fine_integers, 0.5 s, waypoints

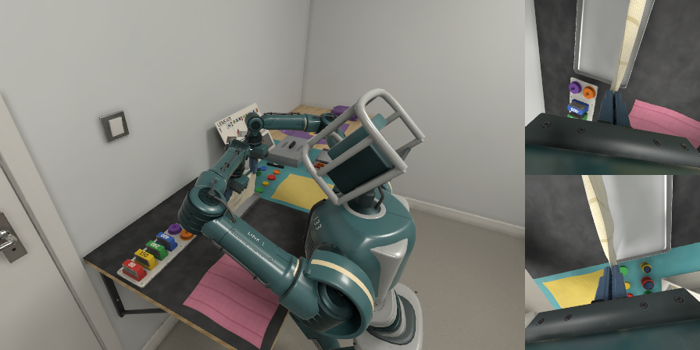R 480 -255 166, 0 0 -100, 100 -1 0, 3. L 477 -44 159, 29 0 -96, -96 0 -29, 2. Base. Camera 21 581 716, 38 -77 -51, -89 -46 2
48038,-25520,16609,-22285,-22112,-38,257,47684,-4352,15898,-20666,20616,-2958,212,0,0,0

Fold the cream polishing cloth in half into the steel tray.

48378,-25532,16566,-22318,-22161,-97,531,47832,-4400,15923,-20629,20551,-3041,52,9,-24,0
